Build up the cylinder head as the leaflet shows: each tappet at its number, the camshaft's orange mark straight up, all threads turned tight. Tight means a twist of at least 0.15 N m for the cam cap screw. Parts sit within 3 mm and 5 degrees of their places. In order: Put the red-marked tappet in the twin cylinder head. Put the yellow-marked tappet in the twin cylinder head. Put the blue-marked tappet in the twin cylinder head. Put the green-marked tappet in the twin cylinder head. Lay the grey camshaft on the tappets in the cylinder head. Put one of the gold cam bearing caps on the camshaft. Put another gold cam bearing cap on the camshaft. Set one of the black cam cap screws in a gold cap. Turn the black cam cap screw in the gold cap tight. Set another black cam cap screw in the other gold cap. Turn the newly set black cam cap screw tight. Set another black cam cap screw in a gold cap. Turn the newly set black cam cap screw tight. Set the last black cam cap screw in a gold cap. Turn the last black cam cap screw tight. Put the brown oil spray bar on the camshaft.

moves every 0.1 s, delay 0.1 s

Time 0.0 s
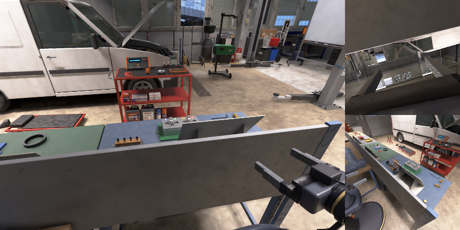C531 R565576331466517593406505465110e512532254 E497530

hold
E492502
E471506
E440512
E408519
E380525
E360529
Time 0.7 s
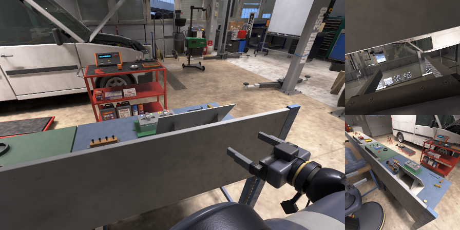C533 R543575343448517584416505446110e506532256 E485533

E349532
E349532
E361529
E383524
E414518
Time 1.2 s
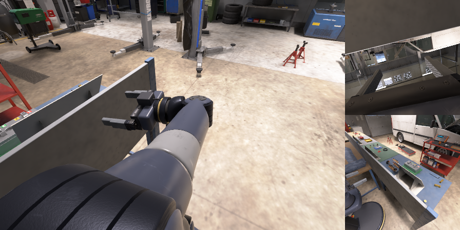C543 R444572339403517517484505401110e484528255 E436543

E449511
hold
hold
hold
hold
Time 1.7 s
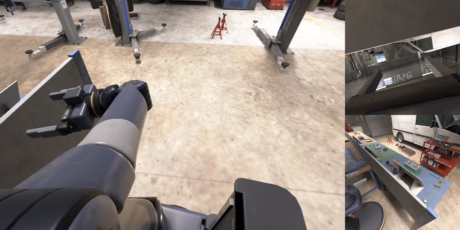C546 R420571324402517493508505400110e479527251 E423546

hold
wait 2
B500498501
B499494503
R500500501 B498489506
B498484509
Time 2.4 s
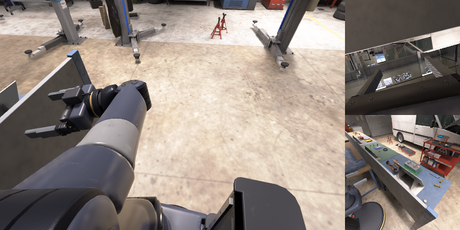C546 R420571324402517493508505400110e479527251 E423546

B497480511
B497476513
B496471516
B496467518
B495463520
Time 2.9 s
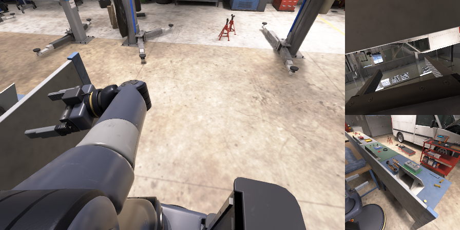C546 R420571324402517493508505400110e478527250 E423546

B495460522
B495456524
B494452526
B494447529
B494446530
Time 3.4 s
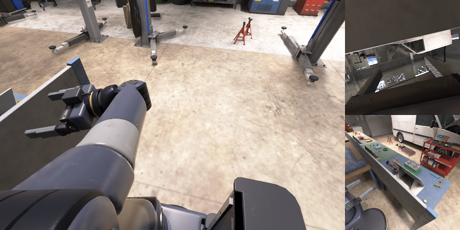C546 R420571324402517493508505400110e479527251 E423546

B493442532
B493440533
B493436535
B493435535
B492432537
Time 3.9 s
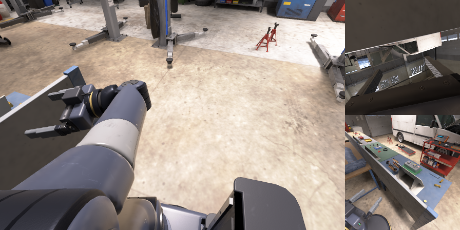C546 R420571324402517493508505400110e479527251 E423546

B492430538
B492428539
B492426540
B492427540
B492426540
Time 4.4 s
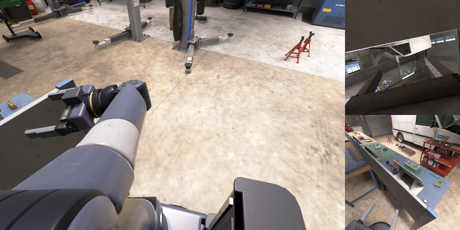C546 R420571324402517493508505400110e479527251 E423546

B492425541
B492426541
B492424542
B492425540
B492426540
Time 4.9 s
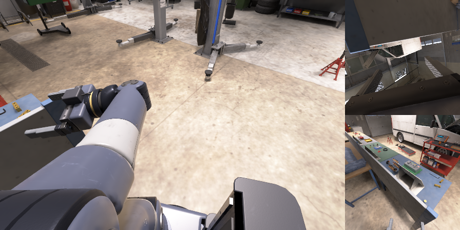C546 R420571324402517493508505400110e479527251 E423546

B492427540
B492427540
B492429539
B492430538
B493434536
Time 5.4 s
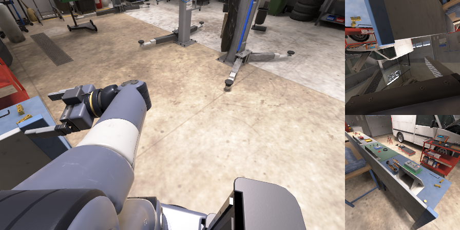C546 R420571324402517493508505400110e477527248 E423546

B493435536
B493437534
B493440532
B493443531
B493446530
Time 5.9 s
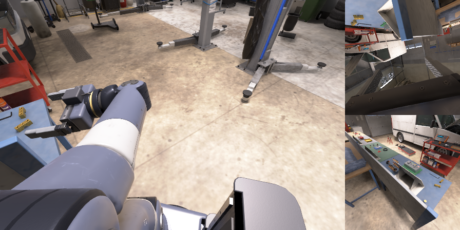C546 R420571324402517493508505400110e478527248 E423546

B494449528
B495453526
B495458523
B495461521
B495465519
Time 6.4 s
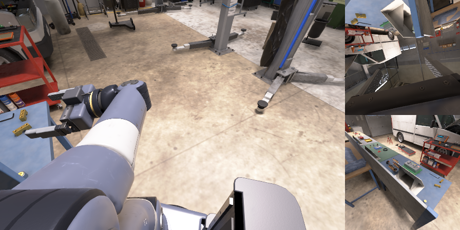C546 R420571324402517493508505400110e479527251 E423546

B496469517
B497474515
B497478512
B497482510
B498486507
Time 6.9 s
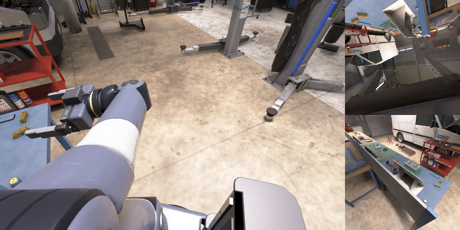C546 R420571324402517493508505400110e479527250 E423546

B499491505
hold
B501496504
B505489512
B509480523
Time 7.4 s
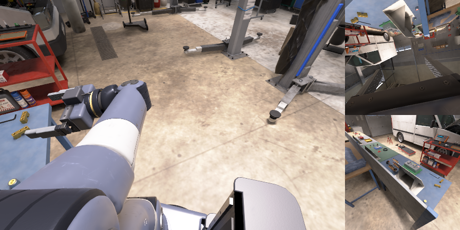C546 R420570324402517493508505400110e479527252 E423546

B514471533
B518462544
B522455553
B525449560
B528444566
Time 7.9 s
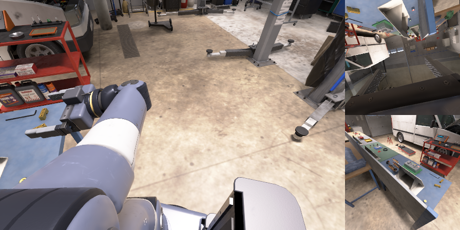C546 R420571324402517493508505400110e479527249 E423546

B530441570
B530441570
B530441570
B530440571
B529443567
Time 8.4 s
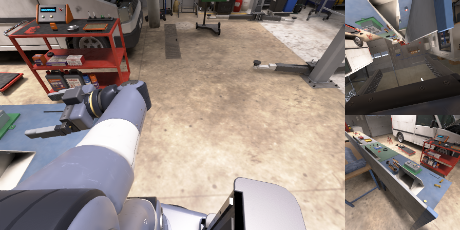C546 R420571324402517493508505400110e479527248 E423546

B526449561
B523454555
B519461546
B515469536
B510477527
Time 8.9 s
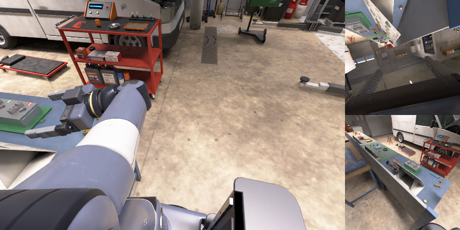C546 R420571324402517493508505400110e479527251 E423546

B505487515
hold
hold
hold
hold
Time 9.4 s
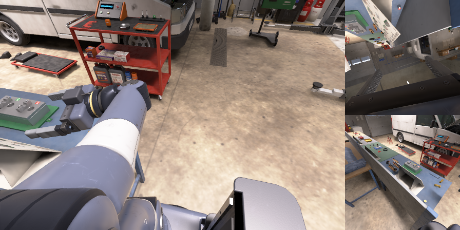C546 R420571324402517493508505400110e479527251 E423546

hold
E505500
E523500
E552500
E585500
E614500
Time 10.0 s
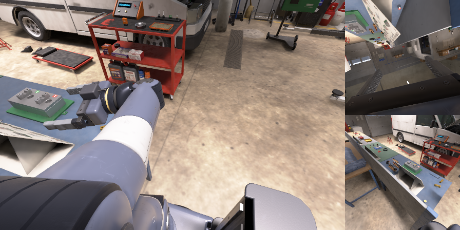C546 R437571336402517511490505401110e483527254 E433546

E636500
E645500
E642500
E626500
E601500
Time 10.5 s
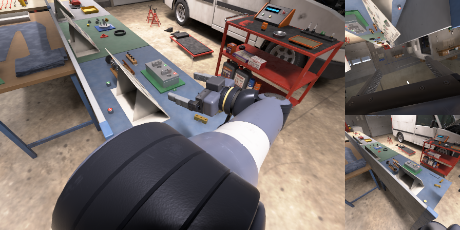C546 R516571353430517569430505429110e500527260 E471546

E567500
hold
hold
hold
hold
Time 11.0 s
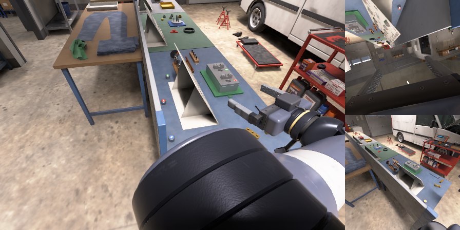C546 R550571343453517587412505452110e508527259 E488546

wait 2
R500501501500500500460
R500504504500500500460
R500510509500500499460
R497518516501499494460
R492524520502497489460
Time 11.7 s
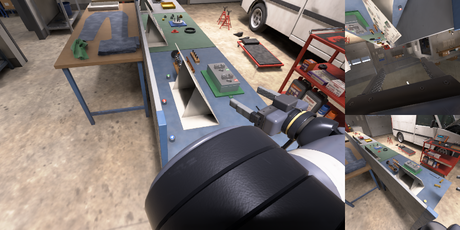C546 R550574345454517587412507452087e510527259 E489546

R487528521503495480462
R483529520505493472500
R483525515506490467500
R484523512507488463500
R486521509507486463500
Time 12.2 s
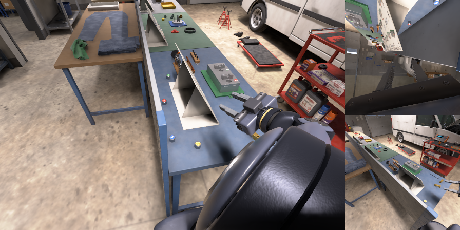C546 R542589356454534582438554443044e518526257 E489546

R487519508506484464500
R488518508506483465500
R487518507506481465500
R488518506506479466500
R489518505506478467500
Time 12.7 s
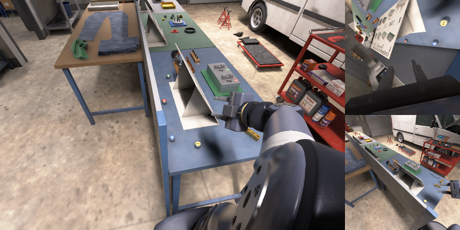C546 R535598359456553573498580440044e522525255 E489546

R489517505505477469500
R489517505505475470500
R489518505504474471500
R490517504504473472500
R489517503504471473500
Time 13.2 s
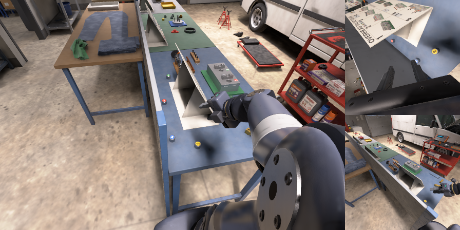C546 R529608362461571559566566464044e527525259 E489546

R490518503503471475500
R490519503502469476500
R490518503502468478500
R490519502502467479500
R490519502502467480500
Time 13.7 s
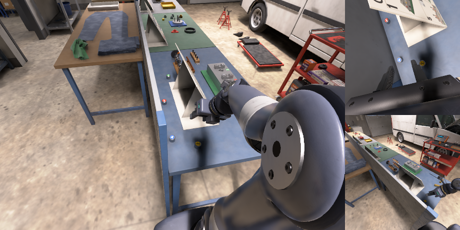C546 R524619364468586540594525522044e531524270 E489546

R489520501501465481500
R489521501500464483500
R489523501499464485500
R489524501499464486500
R490523500499468488500
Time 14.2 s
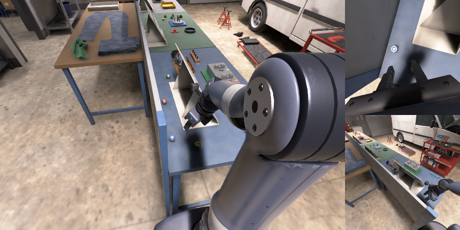C546 R518629364475594522568501573044e531525282 E489546

R492521500498471491500
R494515500498480494500
R496509500499488497500
R499504499500494499500
hold
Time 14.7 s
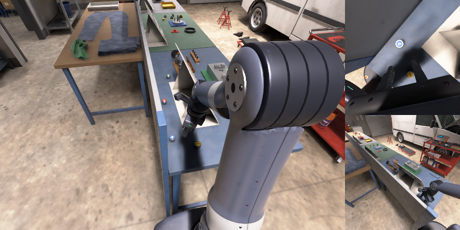C546 R515638365481598510533496594044e530527294 E489546

hold
hold
R496502500500501500500
R491505500
R484509501499501500500
R479511504
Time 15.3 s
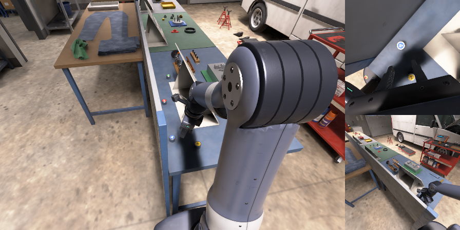C546 R511640365481598510534497594044e528528296 E489546

R476511511499500500500
R477510518499500500500
R482507526
R488503533
R491501537500500500500
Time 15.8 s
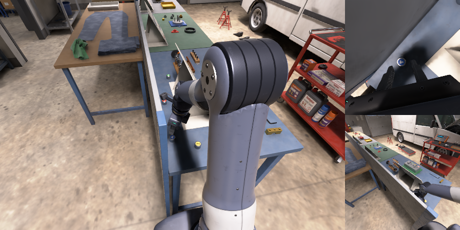C546 R501645377481598509534498594044e523533309 E489546

R492500538
R493500538
R493500538
R492500538
R492499538
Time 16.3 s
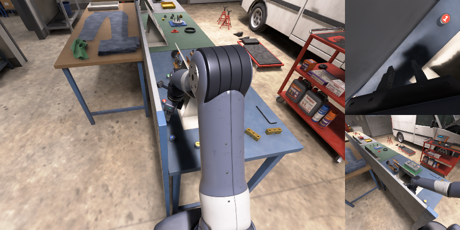C546 R496645398482598508534498594044e520542323 E489546

R492499538
R493499538
R493500538
R493500537
R492499537
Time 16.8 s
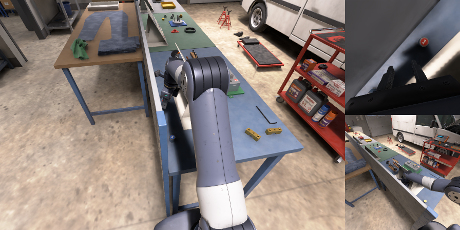C546 R492645419482598508534498594044e517556337 E489546

R492499537
R493500533
R494500528
R496499519
R498499512
